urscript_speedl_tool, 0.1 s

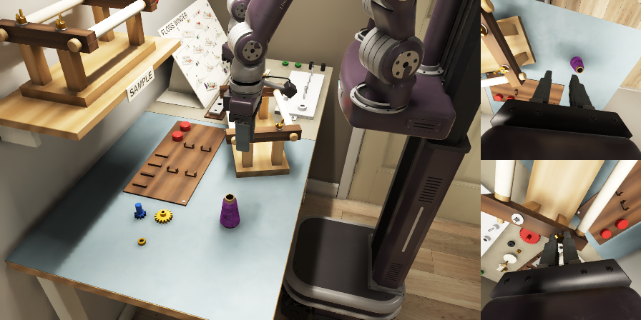R 0 546 1072, -1 100 0, -73 -1 -68, 14. L 17 500 695, 0 100 0, -26 0 -97, 36. Base. Camera 700, 1 63 78, 100 -1 0

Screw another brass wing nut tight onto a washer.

speedl(in_tool([-0.008, -0.005, 0.001, 0.01, 0.00, 2.10]), a=5) # right
rq_move(233) # right
speedl(in_tool([0.000, 0.000, 0.000, 0.00, 0.00, 0.00]), a=5) # left
rq_move(158) # left
set_base([0.000, 0.000, 0.00])
